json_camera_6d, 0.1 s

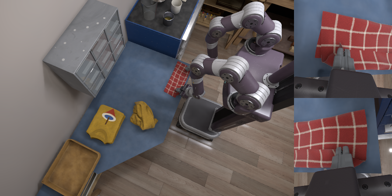R 327 -237 1314, -60 22 77, 30 -83 47, 2. L 240 -60 1251, -42 -13 90, 52 -85 12, 2. Base. Camera 1957, 0 -33 -94
{"right": {"position": [0.327, -0.237, 1.314], "rotation": [-0.737, -0.520, -0.433, 0.305, -0.826, 0.474], "gripper": 0.002}, "left": {"position": [0.240, -0.060, 1.251], "rotation": [-0.744, -0.513, -0.428, 0.515, -0.849, 0.120], "gripper": 0.002}, "base": [0.000, 0.000, 0.000]}

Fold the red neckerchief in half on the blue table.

{"right": {"position": [0.313, -0.243, 1.316], "rotation": [-0.737, -0.520, -0.432, 0.305, -0.826, 0.474], "gripper": 0.000}, "left": {"position": [0.226, -0.067, 1.253], "rotation": [-0.745, -0.512, -0.427, 0.515, -0.849, 0.121], "gripper": 0.000}, "base": [-0.013, 0.000, 0.000]}
